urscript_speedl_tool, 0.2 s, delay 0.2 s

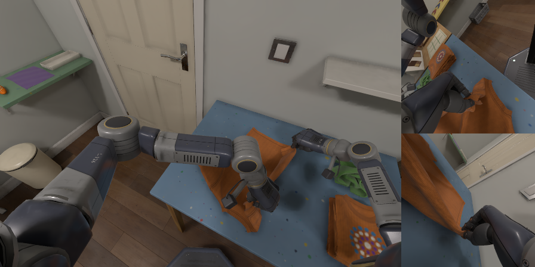R 405 599 433, 4 90 43, -73 -27 63, 0, tips 12 42 124, 23 51 126, 2 48 126, -12 47 122, -28 49 109. L 166 559 184, -9 97 21, -80 -20 56, 0, tips 15 -38 126, 16 -52 126, 6 -45 63, -10 -43 56, -22 -41 51. Base. Camera 1459, 0 77 64, 100 0 0

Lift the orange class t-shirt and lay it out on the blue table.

speedl(in_tool([0.000, -0.050, 0.031, 0.00, 0.00, 0.00]), a=5) # right
rq_move(255) # right
set_thumb([0.000, 0.000, 0.000]) # right
set_index([0.000, 0.000, 0.000]) # right
set_middle([0.000, 0.000, 0.000]) # right
set_ring([0.000, 0.000, 0.000]) # right
set_little([0.000, 0.000, 0.000]) # right
speedl(in_tool([-0.002, -0.028, 0.055, 0.02, -0.01, 0.04]), a=5) # left
rq_move(255) # left
set_thumb([0.000, 0.000, 0.000]) # left
set_index([0.000, 0.000, 0.000]) # left
set_middle([0.000, 0.000, 0.000]) # left
set_ring([0.000, 0.000, 0.000]) # left
set_little([0.000, 0.000, 0.000]) # left
set_base([0.000, 0.000, 0.00])
